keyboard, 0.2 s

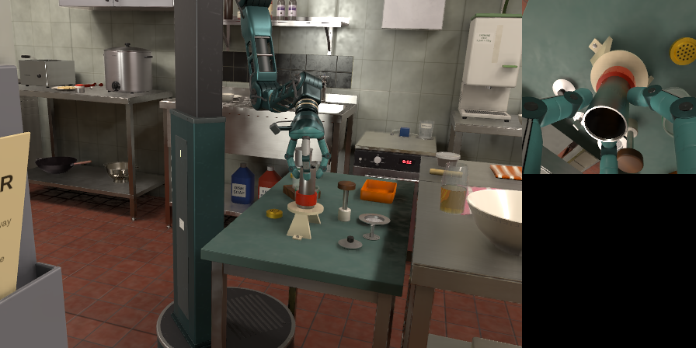R 132 323 1196, 6 98 -16, 15 15 98, 42, tips 0 -29 152, 26 15 152, -25 15 153. Base. Camera 1278, 1 26 96, 100 -3 0

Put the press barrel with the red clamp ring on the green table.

> x5 thumb 0 -2 0 index -3 -2 0 middle -3 2 -1
